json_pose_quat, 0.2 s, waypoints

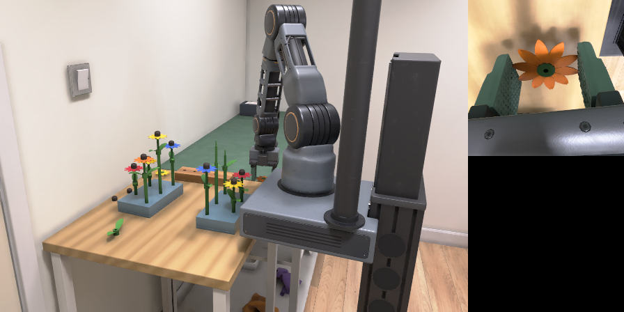R 256 -234 44, 0 0 -100, -99 -16 0, 56. Base. Camera -130 997 544, 36 -88 -31, -93 -38 1
{"arm": {"position": [0.256, -0.234, 0.044], "rotation": [0.000, -0.762, 0.647, -0.002], "gripper": 0.056}, "base": [0.000, 0.000, 0.000]}

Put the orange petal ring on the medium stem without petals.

{"arm": {"position": [0.270, -0.211, 0.091], "rotation": [0.000, -0.759, 0.651, -0.002], "gripper": 0.051}}
